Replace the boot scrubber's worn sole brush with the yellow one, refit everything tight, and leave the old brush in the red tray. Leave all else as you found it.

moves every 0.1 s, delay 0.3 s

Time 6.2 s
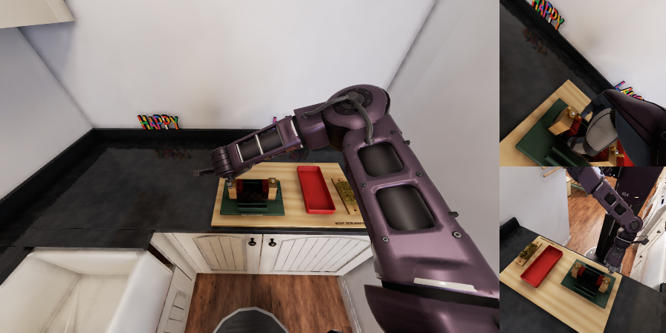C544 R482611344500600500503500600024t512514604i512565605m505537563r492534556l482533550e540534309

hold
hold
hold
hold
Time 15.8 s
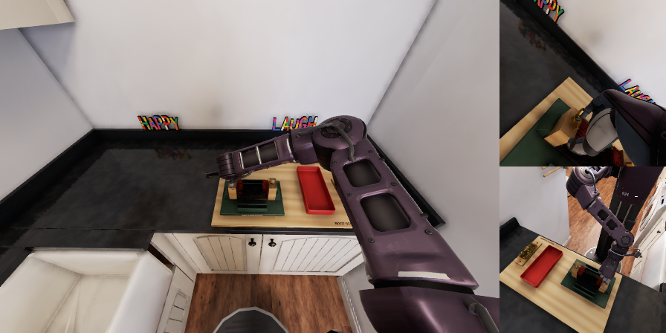C544 R481622353500600500504500600024t512514604i512565605m505537563r492534556l482533550e540548312

hold
Ri500499500
hold
Rt500503500i500495499
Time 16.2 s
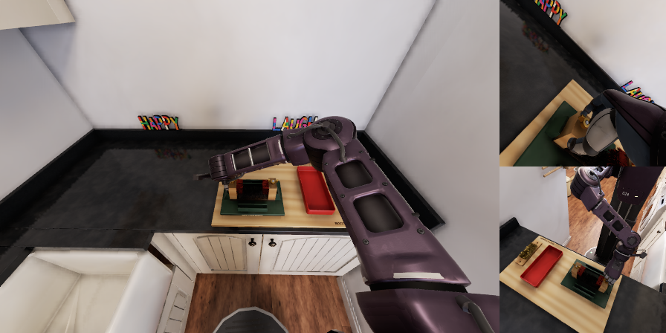C544 R477621351500600500504500600025t512514604i512566606m505537563r492534556l482533550e536548312

R501501504t501507500i501492499m500500499r500500499
R504502510t500502500i500498500m500499500
R508503512t501508499i501492499
R511503509t502522494i503479494m500500498r500500498l500500498
R508502504t500503500i500496500m500501500r500500501l500499500
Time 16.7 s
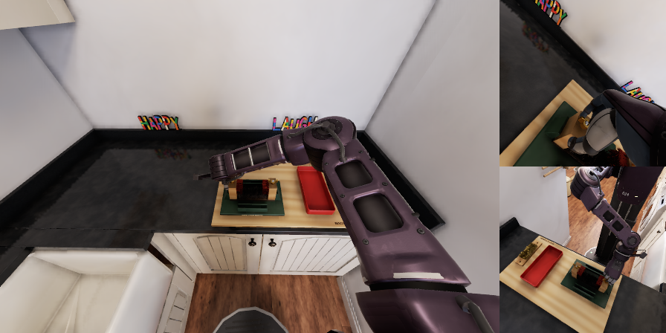C544 R477621352500600500504500600020t513516604i513562605m505537562r492534556l482533550e536549312

R504501500t499493502i498507502r500500501l500500501
Rt498489502i498511502m500500501l500500501
Ri499506501
Rt500498500i500502500
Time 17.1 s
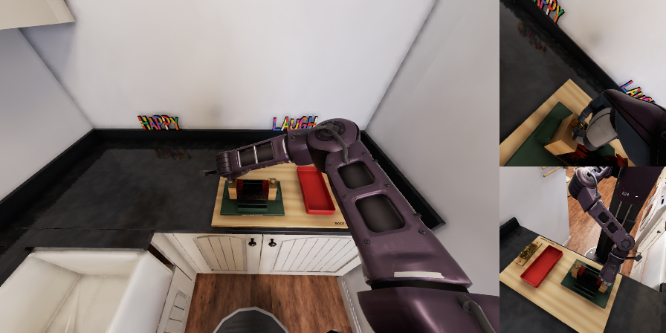C544 R481623356500600500504500600003t514528603i515552604m505536561r492534554l482533549e538549312

Ri500499500
Rt500501500
Rt500506500i500494500
Ri500494500
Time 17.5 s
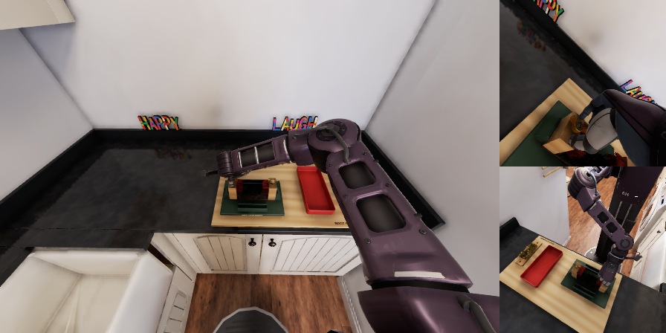C544 R481623356500600500504500600018t513518605i513561606m505537562r492534556l482533550e539550312

Rt500505500i500493500
Rt500504500i500493500
Rt500504500i500493500
Rt500505500i500498499
Rt500502499i501494498
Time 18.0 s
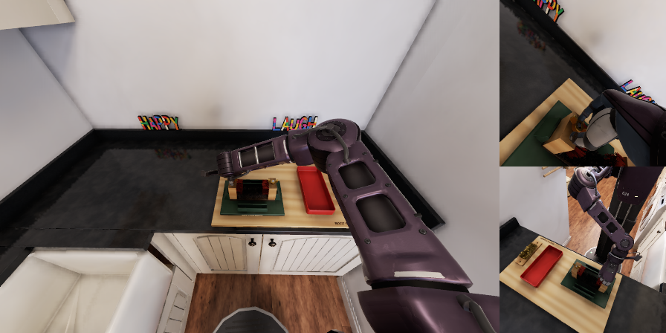C544 R481623356500600500504500600010t513523605i513555606m505536562r492534556l482533550e539550312

Rt500507498i502488497m500500499r500500499l500500499
Rt501512496i503483495m500500497r500500497l500500498
Rt501514495i503481493
R499495498m500500497l501500498
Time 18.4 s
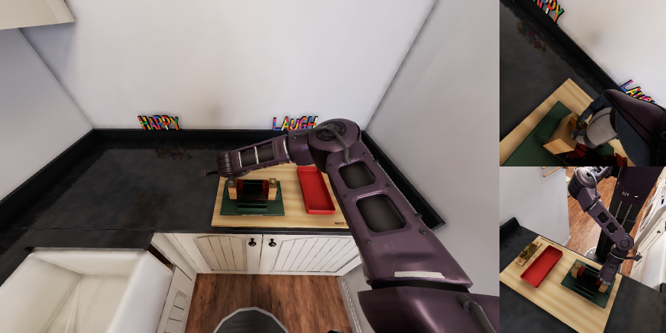C544 R481623356500600500504500600006t513526605i513553606m505537562r492534556l482533550e539550312

R499484498t501514495m500500497r500500498l501501498
R503473498r500500498
R514463498m500500497r500500498l500500498
R528463499e529472493
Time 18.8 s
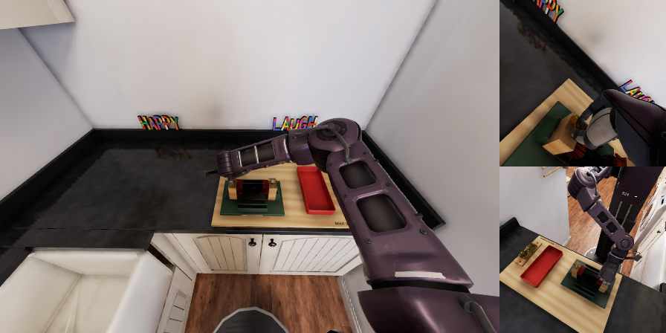C544 R481622356500600500504500600004t513527604i513551606m505537559r492534553l482533548e539549312

R543471501i503484494m500500498r500500498l500500498e540476490
R553483501m500500498r500500498
R556493501
R557502501
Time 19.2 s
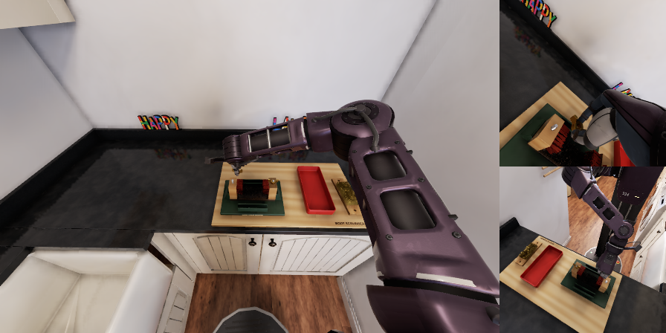C544 R489608356500600500504500600005t513526604i513550606m505537556r492533551l482533545e546540310

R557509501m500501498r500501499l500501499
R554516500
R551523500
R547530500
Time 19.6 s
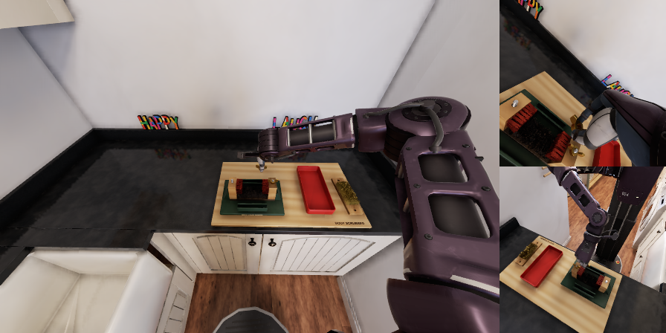C544 R512606357500600500504500600005t513526604i514550606m505537554r492533549l482534544e565536304

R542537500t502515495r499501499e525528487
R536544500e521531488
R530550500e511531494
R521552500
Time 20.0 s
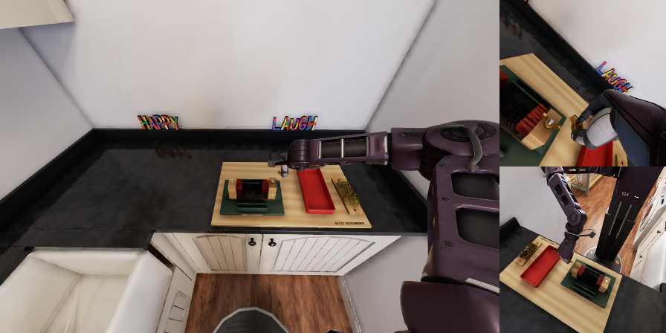C544 R532616357500600500504500600005t513526604i514550606m505538552r492534548l482535543e580542297

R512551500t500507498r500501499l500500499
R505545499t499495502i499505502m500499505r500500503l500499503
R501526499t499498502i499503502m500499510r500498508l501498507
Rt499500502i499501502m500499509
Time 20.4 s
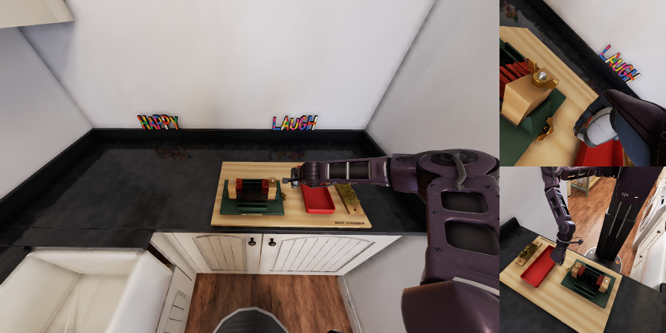C544 R544636357500600500504500600000t514533602i515542603m505538552r491535547l482535543e585554294

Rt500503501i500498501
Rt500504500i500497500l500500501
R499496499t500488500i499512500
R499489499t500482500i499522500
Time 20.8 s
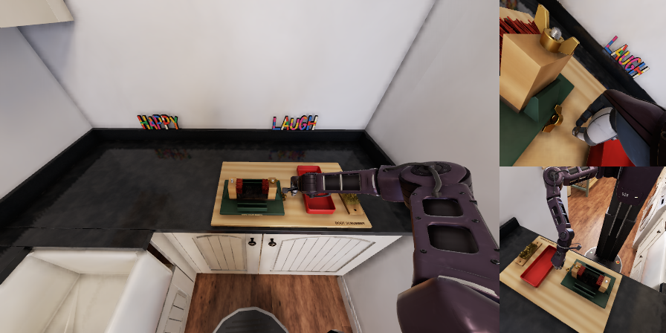C544 R545646357500600500504500600000t513531604i514545606m505536561r491533555l482533550e583562295

R499484499i499518500
R499484499
R499488499
hold
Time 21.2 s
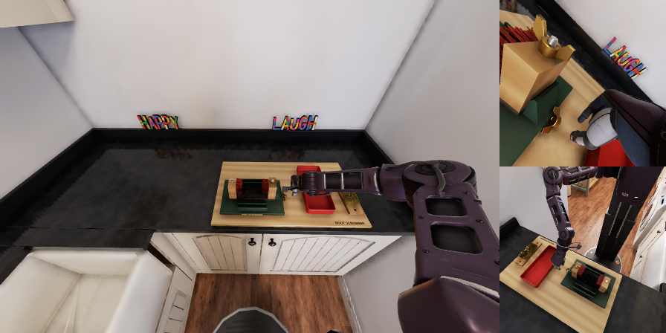C544 R545643357500600500504500600014t513521605i513558606m505536562r491533555l482533550e584561295

hold
hold
hold
hold
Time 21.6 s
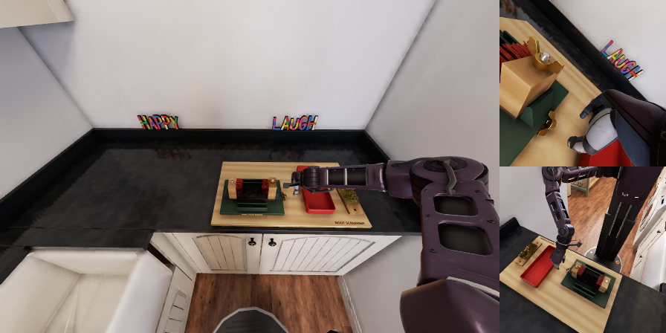C544 R545639357500600500504500600022t513515605i513563606m505536562r491533555l482533550e585558294

R493497491500497500500
R486494484500494500500
R481495481500493500500
R479499482500493500500
R481505484500493500500e500511499
R485510488500494500500e501514498
